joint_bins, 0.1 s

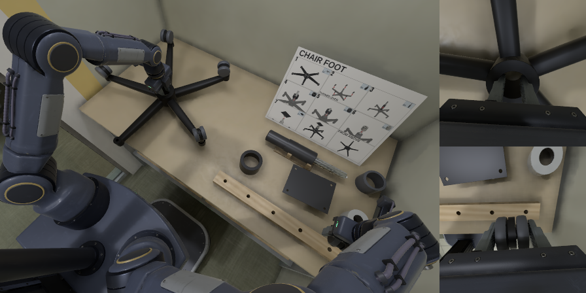R joints 39 27 -1 79 -16 62 -38, 411 -547 143, 2 1 -100, 7 -100 -1, 54. L joints -22 52 -39 82 5 46 88, 570 253 79, 9 10 -99, 99 9 10, 27. Torso joints 509. Base. Camera 221 -301 743, 36 27 -89, 57 -82 -2

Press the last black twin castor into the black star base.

121 121 129 143 125 122 136 102 126 130 123 128 134 128 144 81 128 128 128 128
